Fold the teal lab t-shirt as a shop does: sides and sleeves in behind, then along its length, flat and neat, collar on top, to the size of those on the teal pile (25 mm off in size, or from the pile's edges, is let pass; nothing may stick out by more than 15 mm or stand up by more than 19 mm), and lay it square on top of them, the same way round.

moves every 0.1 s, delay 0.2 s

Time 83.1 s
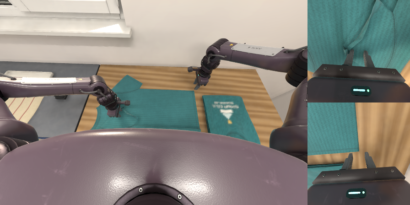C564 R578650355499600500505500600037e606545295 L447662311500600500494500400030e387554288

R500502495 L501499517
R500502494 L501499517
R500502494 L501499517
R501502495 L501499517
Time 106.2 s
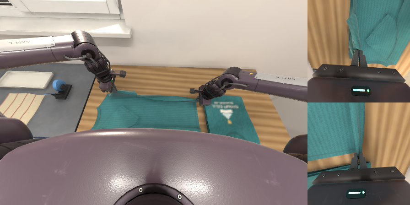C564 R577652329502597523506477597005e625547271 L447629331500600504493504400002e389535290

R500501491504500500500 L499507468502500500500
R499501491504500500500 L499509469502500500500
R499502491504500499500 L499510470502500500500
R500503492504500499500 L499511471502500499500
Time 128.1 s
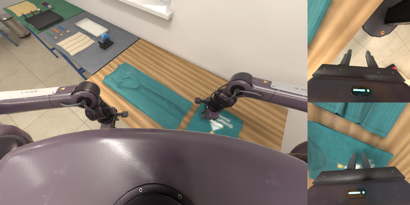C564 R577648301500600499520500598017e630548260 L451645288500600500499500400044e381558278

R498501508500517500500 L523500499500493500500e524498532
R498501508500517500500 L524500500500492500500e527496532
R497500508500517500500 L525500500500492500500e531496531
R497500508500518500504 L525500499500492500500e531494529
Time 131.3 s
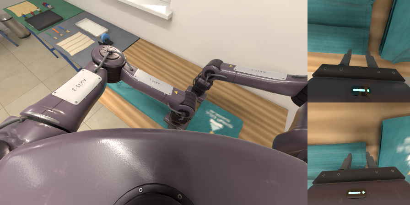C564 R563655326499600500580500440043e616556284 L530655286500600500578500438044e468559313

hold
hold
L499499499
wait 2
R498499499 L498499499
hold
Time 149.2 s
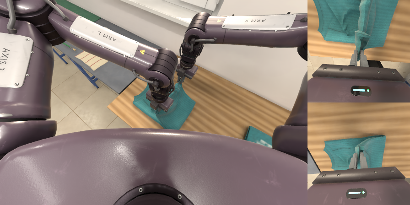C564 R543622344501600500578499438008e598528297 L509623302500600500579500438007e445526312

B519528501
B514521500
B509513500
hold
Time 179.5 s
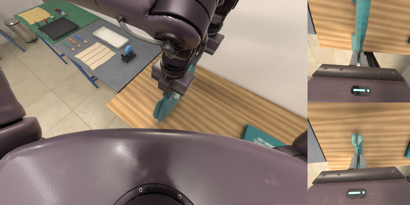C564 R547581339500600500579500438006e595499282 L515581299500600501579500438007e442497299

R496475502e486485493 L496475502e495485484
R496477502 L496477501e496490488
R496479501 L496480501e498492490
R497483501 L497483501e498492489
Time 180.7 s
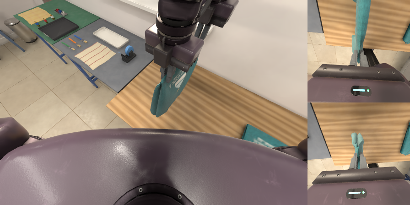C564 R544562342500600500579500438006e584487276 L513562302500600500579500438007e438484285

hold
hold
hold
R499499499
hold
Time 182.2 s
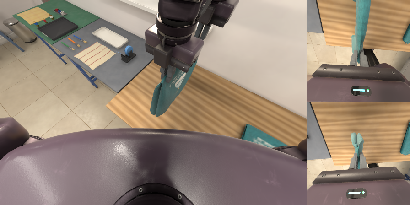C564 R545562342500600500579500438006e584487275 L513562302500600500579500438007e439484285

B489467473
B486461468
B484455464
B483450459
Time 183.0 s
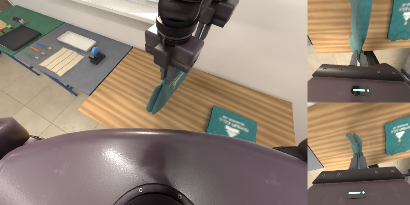C564 R545562341500600500579500438006e584487275 L513562301500600500579500439007e438484284

B479440450
B479440451
B479442452
B480445454
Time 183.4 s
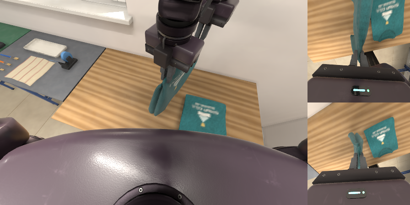C564 R544562341500600500579500438006e584487275 L513562301500600500579501439007e437484284

B482448457
B484451460
B485456464
B487462469
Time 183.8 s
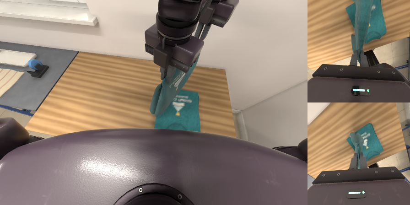C564 R544562342500600500579500438006e583487275 L512562302499600501579501439007e437484285

B489468474
B492475479
B494482485
B496489491
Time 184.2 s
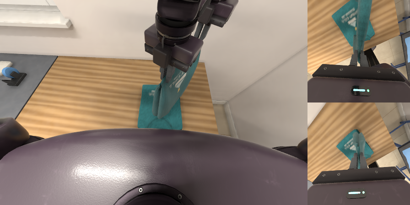C564 R544562342500600500579500438006e582487276 L512562302499600501579501439007e436485285

hold
hold
hold
hold
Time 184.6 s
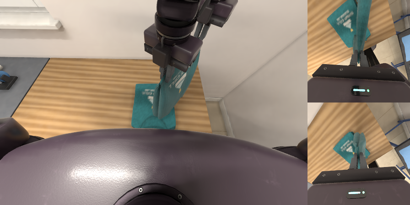C564 R544562342500600500579500438006e582487276 L512562302499600501579501439007e436485285

hold
hold
hold
hold
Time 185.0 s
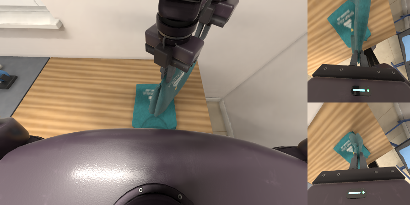C564 R545562342500600500579500438006e584487275 L513562302500600500579501439007e438484285

hold
hold
hold
hold
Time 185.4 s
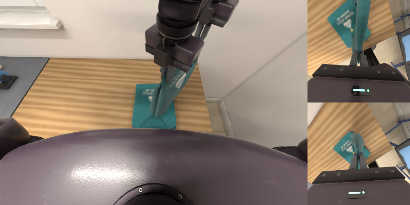C564 R544562342500600500579500438006e584487275 L513562302500600501579501439007e438484285

hold
hold
hold
hold
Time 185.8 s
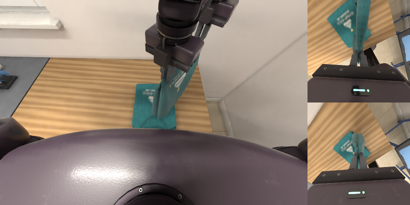C564 R544562342500600500579500438006e584487275 L513562302500600501579501439007e438484285

hold
hold
hold
hold
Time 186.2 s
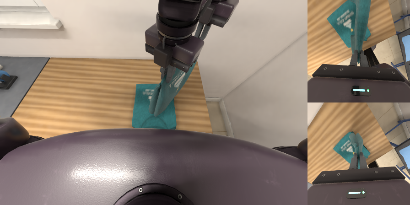C564 R544562342500600500579500438006e584487275 L513562302500600500579501439007e438484285

hold
hold
hold
hold
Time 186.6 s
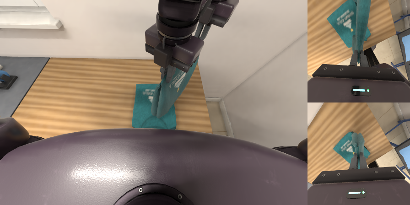C564 R544562342500600500579500438006e584487275 L513562302500600501579501439007e438484285

hold
hold
hold
hold
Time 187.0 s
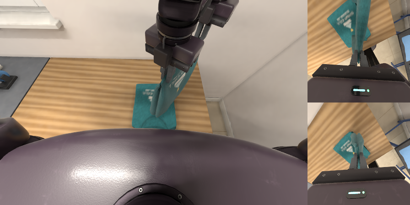C564 R544562342500600500579500438006e584487275 L513562302500600501579501439007e438484285

hold
hold
hold
hold
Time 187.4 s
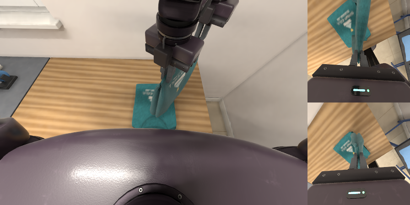C564 R544562342500600500579500438006e584487275 L513562302500600501579501439007e438484285

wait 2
R499499497500501500500 L498500498500502500500
R499499494500503500500 L496500497500503500500
R499499492501504500500 L494499496500504500500
R498499490500505500500 L492499495500505499500
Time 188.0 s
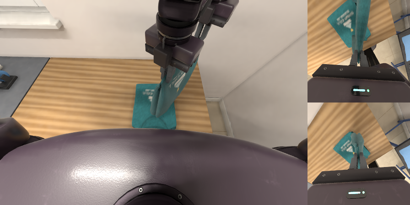C564 R544562342500600500578500438006e584487275 L513562302499600500578501438007e438484285

R498499487500506500500 L490500494500507499500
R498499485500507499500 L488500493499508499500
R497499483499508499500 L487499492499508499500
R497499481498509499500e501497494 L487499492499508499500
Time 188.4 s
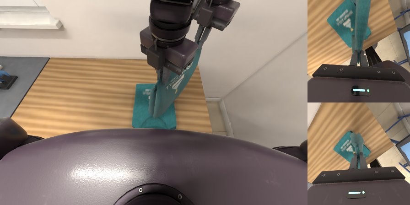C564 R544562338500600500574500432006e587487274 L509562300500600500573500432007e434485284

R497500480498509499500e499494490 L486500492499509499500
R497500479499509499500e501495491 L486500491499510499500
R496500478499509499500 L486500491498509499500
R496500478498509499500 L487500491498509499500
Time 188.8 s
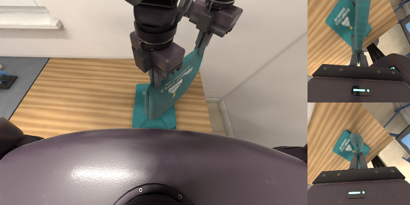C564 R543562330501600498564498423006e588486270 L504562297502600499564498423007e427486283

R496500479498509499500 L487500492498509499500
R496500479498509498500 L487500492498509499500
R496500478498509498500 L488500491498509499500
R495499478498508499500e501497493 L489500490498508499500e489502494
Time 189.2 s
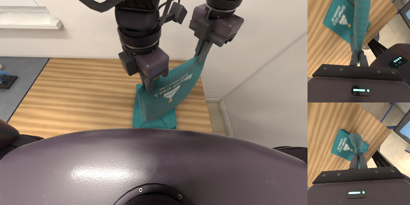C564 R541562321503600496553495415006e591486268 L498562294503600495553494415007e420488282

R495499478497508499500e498494490 L489500490498508500500
R495500477497508499500e499497494 L489500490498508499500
R495501478497507499500e503501498 L490501490497508499500
R495501479497507499500e504502499 L490501491497507499500
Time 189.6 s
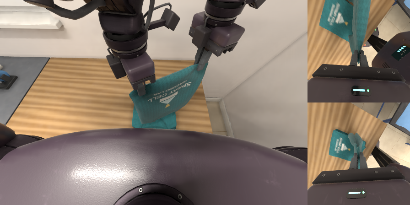C564 R540563312504600492541491409006e592485264 L493563291504600492541491409007e414489279

R495501479497508499500 L490501491497507499500
R495500478497507499500 L491500489497507499500
R495501477497506499500 L492500489498507500500
R494502478497507499500 L491501489497507500500
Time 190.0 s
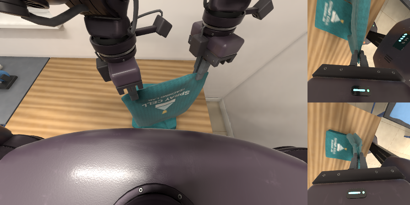C564 R537563303504599488531487406006e594485263 L489563287505599487531486406007e409491278

R495502478496507500500 L492502489497507499500
R495502479496506500500 L492503489497507499500
R494503479496506499500 L492503489496506499500
R494503478496506499500e504503502 L492504488496506500500
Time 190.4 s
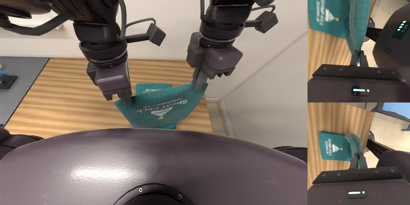C564 R535564294504598482521482404006e597487264 L485564283504598483521482404007e405493277

R494503478496506500500 L493504488496506500500
R494504478496506500500 L494504488496506499500
R495505478496505500500 L494504488495506499500
R495505479495505499500 L493504488495505500500
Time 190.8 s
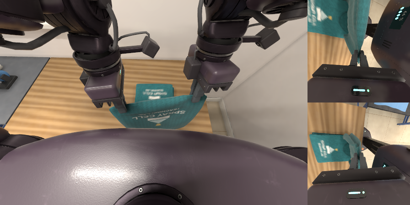C564 R532566285503597477512476404006e600489265 L481566278503597476512476404007e402496277

R494504480495505500500 L494505488496505500500
R494504480495505500500 L494505488496505500500
R495504482496504500500 L495504489496504500500e496502498
R496504484496503500500 L496504490496504500500
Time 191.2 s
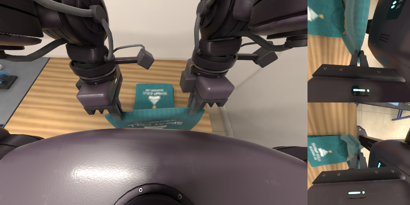C564 R529568276502595470504470405006e602493268 L478568274501595470504470405007e399499277

R497503486497503500500 L497503491497503500500
R497502488497503500500 L497502492497502500500
R498502491 L498502494498502500500
R498501494498501500500 L499501496
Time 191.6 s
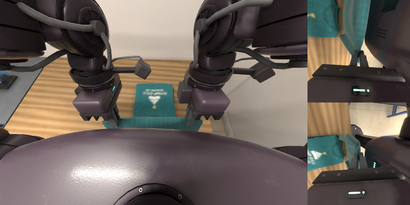C564 R527570269500594465499465406006e604497271 L476570270499594465499465406007e398500277

R499500496 L499500497
hold
hold
hold
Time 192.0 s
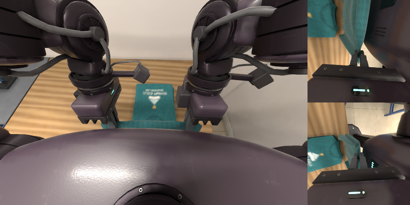C564 R526570267499593462497462407006e605498272 L476571269499593463497463407007e397501277

hold
hold
R502500499 L502500498
R502500498
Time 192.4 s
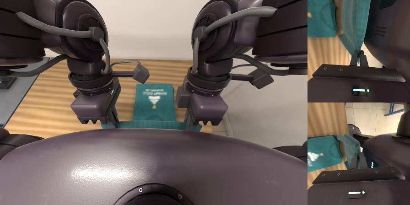C564 R527571267499593462497462407006e605499272 L475571268499593463497463407007e397501277

L502499498
hold
hold
hold
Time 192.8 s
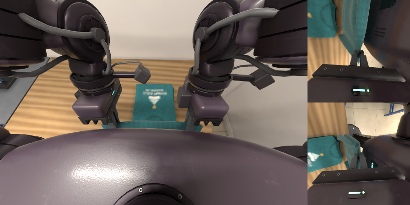C564 R527571267499593462497462407006e605499272 L476571268499593463497463407007e398500278

hold
hold
hold
hold
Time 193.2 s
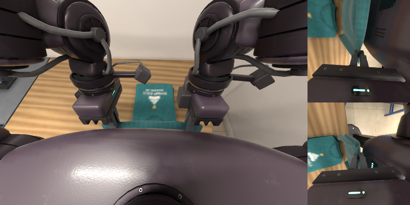C564 R527571267499593462497462407006e605499272 L476571268499593463497463407007e398500278

hold
R500502499500500501500 L500502499499501499500
R500504499499500501500 L500504499497501499500
R500507499497500500500 L500507499496500500500
R500510499496500500500 L500509499496500500500
R500512500496500500500 L500512500496500500500
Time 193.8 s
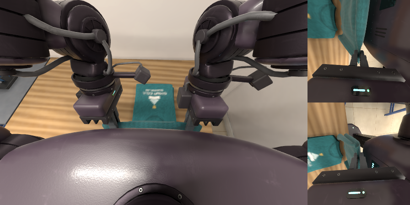C564 R527572267499592462498462408006e606500273 L476572268499592461496461408007e398501279

R500513500496500500500 L500513500496500500500
R500514500496501500500 L500514500496501500500
R500515502497501500490 L500515501497501500500
R501515507 L501515506
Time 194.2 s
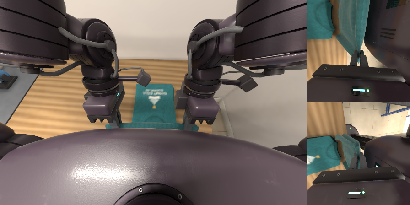C564 R527577267499590456498456410006e605502277 L476577269499589455497455411007e399503282

R501514511 L501514512e509498508
R501512516 L500513516
R501511519 L501511519
R501510521501500500500 L501510521
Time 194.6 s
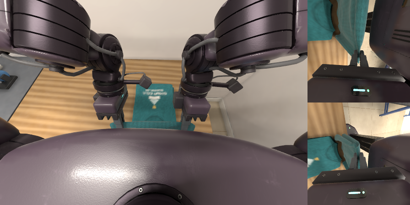C564 R527584270498588453497453412006e603504281 L476584272499588453496453412007e402504286

R501509522 L501508522501500500500
R500508522502500500500e489495505 L500507521502500500500
R500507521503500500500 L500508521503500500500
R500508521503500500500 L500509521503500500500
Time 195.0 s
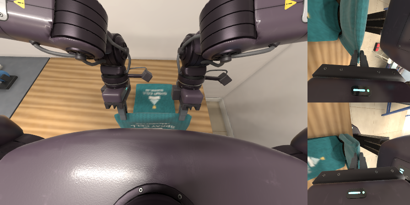C564 R528589280498589454497454411006e599504284 L477589281499588453497453412007e406504290

R500509521502500500500 L501509521502500500500e512497506
R501510521502500499500 L501510521502500500500
R501511521503500499500 L501511520503500500500
R500512520503501500500 L501512519503500500500
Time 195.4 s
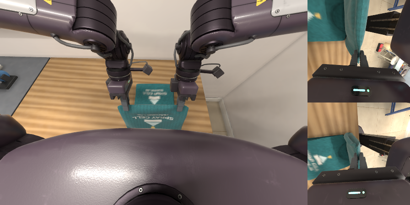C564 R528593290498590457498457410006e595503287 L477593291499590456497456410007e410503293

R501513519 L501513519
R501513519502500500500 L501513519502501500500
R501513519503500500500 L501513519503501500500
R500513518e488502508 L501513519
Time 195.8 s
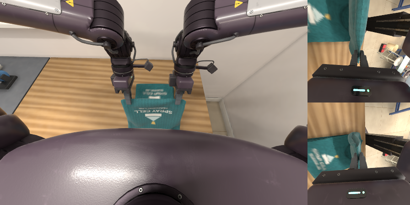C564 R528598299498591459497459409006e591505290 L477598301499591459497459409007e415504296

R500514518502500500500 L500514518502500500500
R500514519 L500514518
R500514518502500500500 L501514517502500499500
R501515518 L501515518
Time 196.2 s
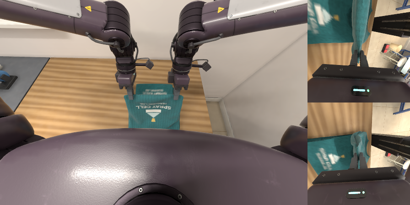C564 R529605308499593462497462407006e587506294 L478605310499592462497462408007e419506300

R501515518502500500500 L500515518502500500500
R501515517 L501515517
R500515517502501500500 L501515516502500500500e509514511
R500515517 L500516517e508516511
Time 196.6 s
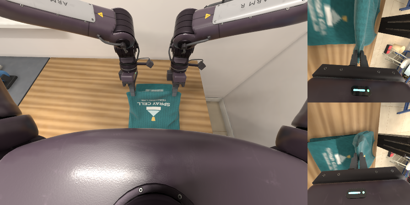C564 R529611317499593464498464407006e583510298 L478612318499593464497464407007e423510304

R500516517502500500500 L500516517502500500500e508517511
R500515517503500500500e492517510 L501516517502500500500e507518510
R501516517e493518510 L501515517502500500500e509516509
R501516517502500500500e490515509 L500516516502500500500
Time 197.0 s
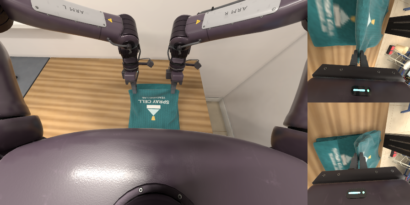C564 R529619325498594466498466406006e578514301 L478619326499594465497465406007e426516308

R501516516502500500500e490517509 L500516516502500500500
R501516516503501500500e492520509 L501516516502501500500e510516508
R501516516e491519508 L501516516503501499500e508519508
R500517516503500500500e490519508 L501517515503500500500e509516506
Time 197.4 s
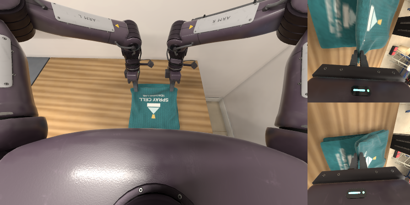C564 R529626332498595468498468405006e576521305 L479626334499595467497467405007e430522311

R500517515e491521507 L500517515503500500500e511515506
R501517514503500500500 L500517515503500500500e509518506
R501517514503500499500 L501518514503500500500e509521506
R500517513503500499500e490518505 L501517512503500500500
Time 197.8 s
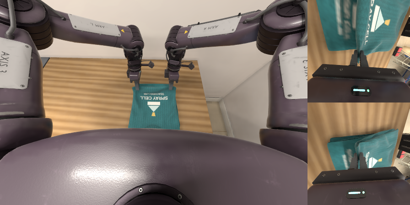C564 R529634340498596471497471404006e573529308 L479634341499596471496471404007e433529314

R500516512503500500500e494520504 L500516512
R501515511503500500500e491519503 L500515511502500500500
R501514510e490515503 L501514510503500500500e509517503
R500512509502501500500 L501512509e506519503
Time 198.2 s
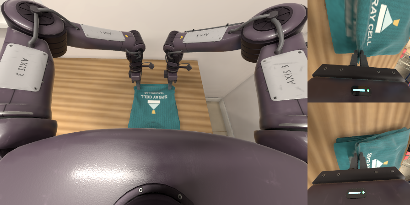C564 R530642346499597474497474403006e570536310 L479642347499596474497474404007e437536316

R500511508 L500511507e509515503
R500509506502500500500e492514500 L500509506502500500500
R500507504e495515502 L500507505
R501505503 L500505504
